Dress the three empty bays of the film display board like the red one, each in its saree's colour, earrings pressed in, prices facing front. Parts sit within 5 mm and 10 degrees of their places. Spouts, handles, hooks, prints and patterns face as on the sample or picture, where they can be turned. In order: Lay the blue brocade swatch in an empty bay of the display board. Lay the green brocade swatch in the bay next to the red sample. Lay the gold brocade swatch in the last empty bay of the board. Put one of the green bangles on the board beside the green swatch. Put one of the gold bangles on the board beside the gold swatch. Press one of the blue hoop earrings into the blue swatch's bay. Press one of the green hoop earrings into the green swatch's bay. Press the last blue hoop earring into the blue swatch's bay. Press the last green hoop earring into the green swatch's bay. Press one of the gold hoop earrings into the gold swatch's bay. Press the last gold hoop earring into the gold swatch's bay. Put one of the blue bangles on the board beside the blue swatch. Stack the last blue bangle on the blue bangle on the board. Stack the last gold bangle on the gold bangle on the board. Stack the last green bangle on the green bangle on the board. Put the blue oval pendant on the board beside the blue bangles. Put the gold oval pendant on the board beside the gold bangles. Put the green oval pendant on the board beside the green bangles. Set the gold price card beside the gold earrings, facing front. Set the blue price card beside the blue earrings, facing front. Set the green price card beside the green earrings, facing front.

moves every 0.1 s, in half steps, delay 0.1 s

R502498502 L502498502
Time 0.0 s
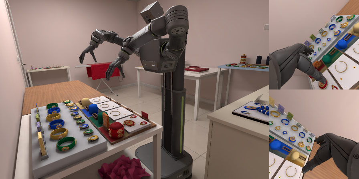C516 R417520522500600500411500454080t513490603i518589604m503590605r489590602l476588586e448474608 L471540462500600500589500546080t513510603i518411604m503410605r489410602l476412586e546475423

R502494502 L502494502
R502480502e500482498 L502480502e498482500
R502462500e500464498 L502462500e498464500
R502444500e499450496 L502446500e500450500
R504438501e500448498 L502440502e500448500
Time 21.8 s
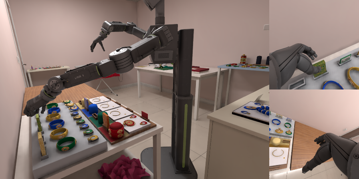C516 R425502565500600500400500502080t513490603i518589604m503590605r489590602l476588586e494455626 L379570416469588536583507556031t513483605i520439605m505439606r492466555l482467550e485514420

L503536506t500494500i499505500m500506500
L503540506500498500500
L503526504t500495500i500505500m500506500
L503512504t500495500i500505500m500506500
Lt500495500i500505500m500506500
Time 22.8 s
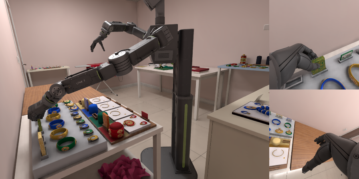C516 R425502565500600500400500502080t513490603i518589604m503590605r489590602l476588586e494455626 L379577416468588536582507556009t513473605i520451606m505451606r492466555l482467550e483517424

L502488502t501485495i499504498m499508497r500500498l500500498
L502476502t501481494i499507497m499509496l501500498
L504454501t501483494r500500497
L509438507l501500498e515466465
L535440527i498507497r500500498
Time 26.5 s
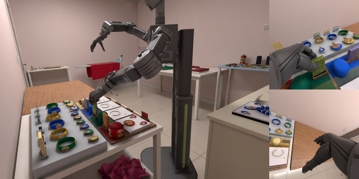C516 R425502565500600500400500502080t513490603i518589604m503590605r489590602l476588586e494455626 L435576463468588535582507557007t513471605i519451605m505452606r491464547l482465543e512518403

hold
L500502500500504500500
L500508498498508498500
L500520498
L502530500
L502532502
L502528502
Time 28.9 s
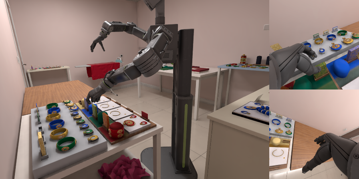C516 R425502565500600500400500502080t513490603i518589604m503590605r489590602l476588586e494455626 L434572459470589535584507554031t513483604i520439605m506438605r491466552l481466547e514511400

L467472382r500500502l501501502
L465478378502498502500r500500502l500500502
L466482378
L466486378
L466488378r500500501
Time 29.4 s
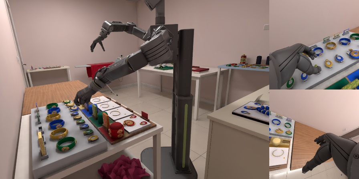C516 R425502565500600500400500502080t513490603i518589604m503590605r489590602l476588586e494455626 L426567433470588536584506554031t513483604i520439605m506438605r491466555l482467550e521502395

L466490378
L466494378
L465496378
L465496378498498500500
L466498378498496500500
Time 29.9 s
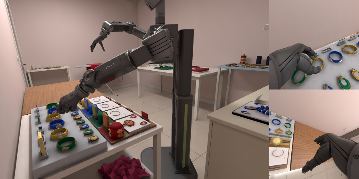C516 R425502565500600500400500502080t513490603i518589604m503590605r489590602l476588586e494455626 L418566405470588536584506554031t513483604i520439605m506438605r491466555l482467550e520500395

L466498378
L467498384
L469498394
L474506415500500502500
L482514436
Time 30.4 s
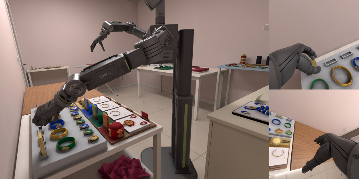C516 R425502565500600500400500502080t513490603i518589604m503590605r489590602l476588586e494455626 L411566379469588536583507556031t513483604i520439605m506438605r491466555l482467550e510507400

L490522463
L498524484
hold
hold
L503500504
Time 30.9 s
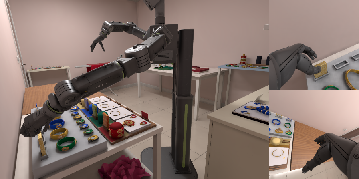C516 R425502565500600500400500502080t513490603i518589604m503590605r489590602l476588586e494455626 L408570371468588536583507556031t513483604i520439605m506438605r491466555l482467550e503512405

hold
hold
L503498504
hold
L505498505
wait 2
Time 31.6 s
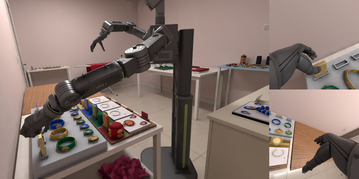C516 R425502565500600500400500502080t513490603i518589604m503590605r489590602l476588586e494455626 L409570372468588536583507556031t513483604i520439605m506438605r491466555l482467550e503512405

hold
L503496504
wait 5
L502496502
hold
L502496502
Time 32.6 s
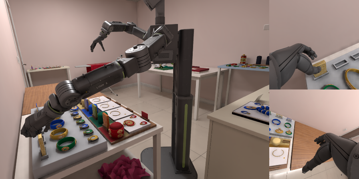C516 R425502565500600500400500502080t513490603i518589604m503590605r489590602l476588586e494455626 L409570372468588536583507556031t513483604i520439605m506438605r491466555l482467550e504512405

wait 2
L503518506t500495500i500504500m500505500
L501536508
L501538508500498500500i500505500m500505500
L501526506t500496500i500505500m500505500
L503514504t500496500i500505500m500505500
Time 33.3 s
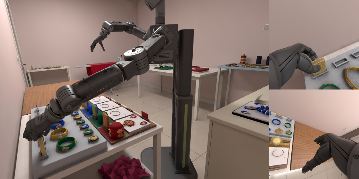C516 R425502565500600500400500502080t513490603i518589604m503590605r489590602l476588586e494455626 L408575373468588536582507556021t513478604i520444605m506444605r491466555l482467550e501515408

Li500505500m500505500
Lt500496500i500505500m500505500
Lt500496500i500505500m500505500
L503496504t500496500i500505500m500505500
Lt500501500i500502500m500506500
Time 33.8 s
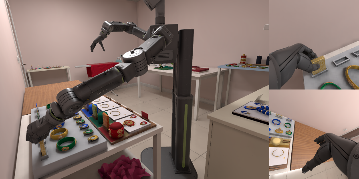C516 R425502565500600500400500502080t513490603i518589604m503590605r489590602l476588586e494455626 L408577372468588536582507557010t513473605i520451606m506451606r491466555l482467550e500516408

Lt500495499i500502499m500502499
L503496504t501489496i499504498m499503497r500500498l501499498
L502488502t501482494i499506497m499505496
L502474502r500500497e506480487
L502452502t501485495i499507497m500507497l500500498
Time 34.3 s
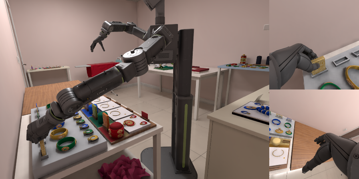C516 R425502565500600500400500502080t513490603i518589604m503590605r489590602l476588586e494455626 L408576372468588536582507557007t513472604i520452605m505452605r491466554l482467548e501514407

L504438510r500500498
L499444545r500500498l500500498
L493460586
L490478617i498507498r500500498l501499498
L488488629
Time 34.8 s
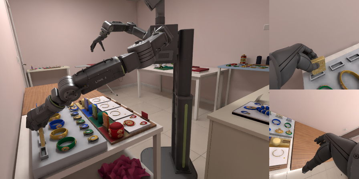C516 R425502565500600500400500502080t513490603i518589604m503590605r489590602l476588586e494456626 L407566381468588535582507557007t513472604i520452605m506452605r491466551l482466546e508504400

L487492634t502486495r500499498l500499498
L487494636
L489494633
L486494632r500499498l500499499
L486496632e469518519
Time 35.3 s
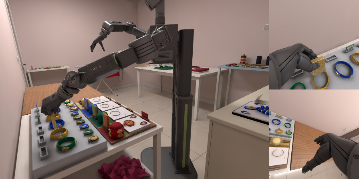C516 R425502565500600500400500502080t513490603i518589604m503590605r489590602l476588586e494456626 L404565410468588535582507556007t513472604i520452605m506452605r492465549l482465544e507504400

L486496632e463520524
L486496632e458522529
L486498632e453526536
L486498632
L486498632
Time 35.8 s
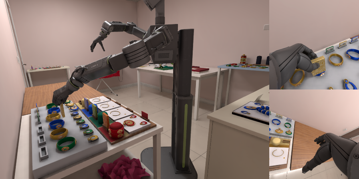C516 R425502565500600500400500502080t513490603i518589604m503590605r489590602l476588586e494455626 L400565439468588535582507557007t513472604i520452605m506452605r492464547l482464543e499509407

L488498631
L486498630
L486498632e440526566
L486498630e439522572
L488496629e440518578
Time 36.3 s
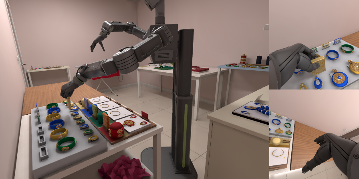C516 R425502565500600500400500502080t513490603i518589604m503590605r489590602l476588586e494455626 L396565468468588535582507557007t513472604i520452605m506452605r492464547l482464543e486515420

L488496629
L488498629
L486498630
L486498630e454512606
L488498629e459506610
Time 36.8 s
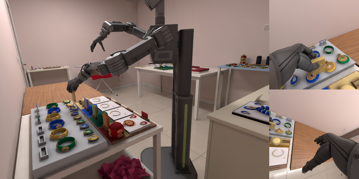C516 R425502565500600500400500502080t513490603i518589604m503590605r489590602l476588586e494455626 L392565497468588535582507556007t513472604i520452605m506452605r492464547l482464543e475519440

L488498629e464502617
L488502627e473504622
L488510617e483504620
L492524601e491506613
L496540565
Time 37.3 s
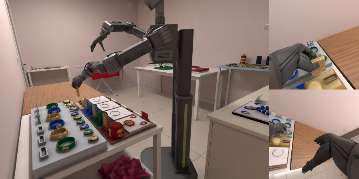C516 R425502565500600500400500502080t513490603i518589604m503590605r489590602l476588586e494455626 L389566525469588535582507556007t513472604i520452605m506452605r492464547l482464543e469520465

L499552533
L501548508
L502536498
hold
L504506497
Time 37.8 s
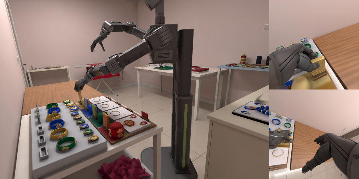C516 R425502565500600500400500502080t513490603i518589604m503590605r489590602l476588586e494455626 L388576532468588535582507556007t513472604i520452605m506452605r492464547l482464543e471523473

hold
hold
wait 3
L501498496
L501500494
hold
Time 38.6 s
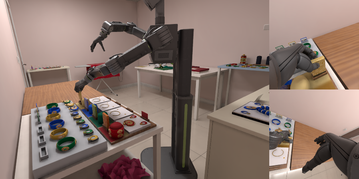C516 R425502565500600500400500502080t513490603i518589604m503590605r489590602l476588586e494455626 L388576532468588535582507556007t513472604i520452605m506452605r492464547l482464543e471524473

hold
L503498495
hold
hold
hold
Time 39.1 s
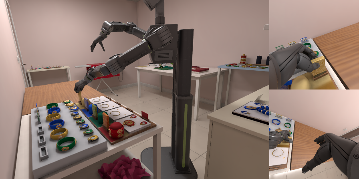C516 R425502565500600500400500502080t513490603i518589604m503590605r489590602l476588586e494455626 L388576531468588535582507556007t513472604i520452605m506452605r492464547l482464543e471524472

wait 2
L504502497504498501500
L504508497507496503500
L504520497
L504530497
L504534497
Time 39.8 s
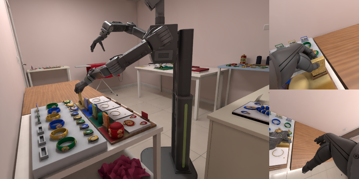C516 R425502565500600500400500502080t513490603i518589604m503590605r489590602l476588586e494455626 L388579531467587537581506558007t513472604i520452605m506452605r492464547l482464543e472526473

L504528497
L502516498
hold
hold
L504498497
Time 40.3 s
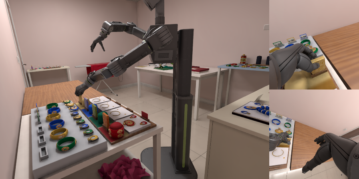C516 R425502565500600500400500502080t513490603i518589604m503590605r489590602l476588586e494455626 L388584531467587537581506558007t513472604i520452605m506452605r492464547l482464543e473527475

hold
L504494497
L502480498
L502464498
L502458498e488482486
L503464495
hold
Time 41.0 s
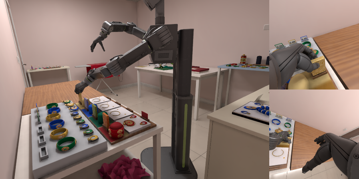C516 R425502565500600500400500502080t513490603i518589604m503590605r489590602l476588586e494455626 L388578531466587537581507558007t513472604i520452605m506452605r492464547l482464543e471525472

hold
L502496500
hold
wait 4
L502502498500498500500
L502508498
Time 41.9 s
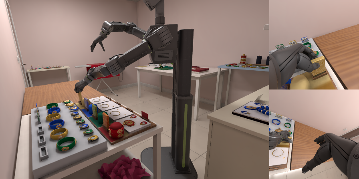C516 R425502565500600500400500502080t513490603i518589604m503590605r489590602l476588586e494455626 L388577531467587537581506558007t513472604i520452605m506452605r492464547l482464543e471524472

L502520498500498502500
L504530497
L504532497
L504526497
L504514497
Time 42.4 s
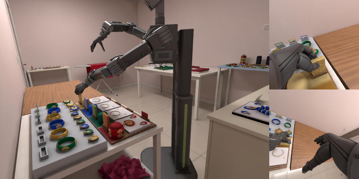C516 R425502565500600500400500502080t513490603i518589604m503590605r489590602l476588586e494455626 L388582531466586537580507559007t513472604i520452605m506452605r492464547l482464543e472527475

hold
L502500498
hold
hold
L504480497
L504462497
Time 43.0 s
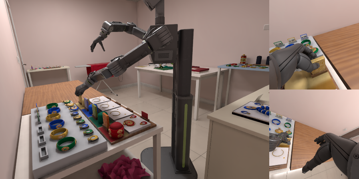C516 R425502565500600500400500502080t513490603i518589604m503590605r489590602l476588586e494455626 L388584531466586537580507559007t513472604i520452605m506452605r492464547l482464543e473527475

L504456497
L502464498
L502480498
hold
hold
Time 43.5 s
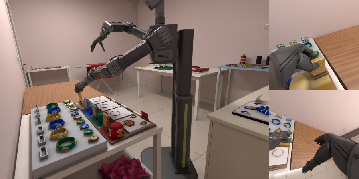C516 R425502565500600500400500502080t513490603i518589604m503590605r489590602l476588586e494455626 L388577531466586537580507559007t513472604i520452605m506452605r492464547l482464543e471525472

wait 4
L504502497
L504506497
L504520499e502500512
L504530499t503486496i499508497
L504532499
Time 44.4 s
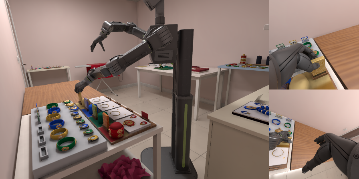C516 R425502565500600500400500502080t513490603i518589604m503590605r489590602l476588586e494455626 L388579531465586537580507559007t513472604i520452605m506452605r492464547l482464543e472526473

L504526497
hold
L502506498
L502500498
hold
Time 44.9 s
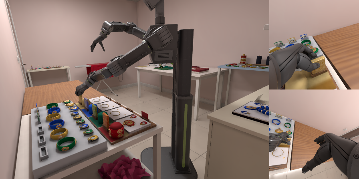C516 R425502565500600500400500502080t513490603i518589604m503590605r489590602l476588586e494455626 L388584531466586537580507559007t514472605i520452605m506452605r492464547l482464543e473527475

hold
L504478497
L504462497
L502456498
L502466498
L502480498
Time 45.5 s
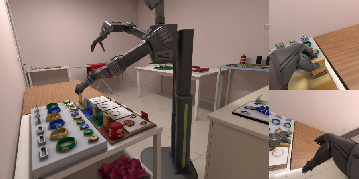C516 R425502565500600500400500502080t513490603i518589604m503590605r489590602l476588586e494455626 L388578531465586537580507559007t514472605i520452605m506452605r492464547l482464543e471525472

hold
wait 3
L504496497
hold
hold
hold
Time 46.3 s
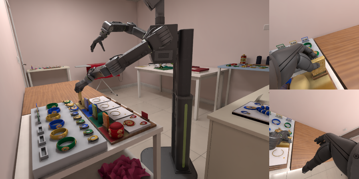C516 R425502565500600500400500502080t513490603i518589604m503590605r489590602l476588586e494455626 L388576531465586537580507559007t514472605i520452605m506452605r492464547l482464543e471525472

L502502498502504498500t501485495
L501508496501508496500
L501520496
L501532496
L502534498
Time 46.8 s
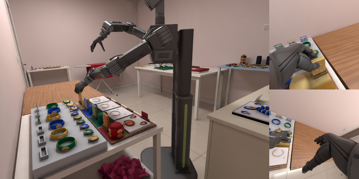C516 R425502565500600500400500502080t513490603i518589604m503590605r489590602l476588586e494455626 L388580530469587538583505556007t513472605i520452605m506452605r492464547l482464543e472526472

L504528499
L504514499
hold
hold
hold
L502500498t501493498i499504499m499503499
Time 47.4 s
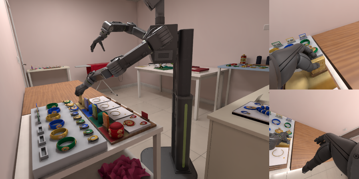C516 R425502565500600500400500502080t513490603i518589604m503590605r489590602l476588586e494455626 L388584531469587538583505556007t513472605i520452605m506452605r492464547l482464543e473527474

Lt499500500i500501500m500501500
Lt500501500i500499500m500499500
Lt500501500i500498500m500498500
Lt500501500i500497500m500497500
L504496497t500502500i500497500m500497500
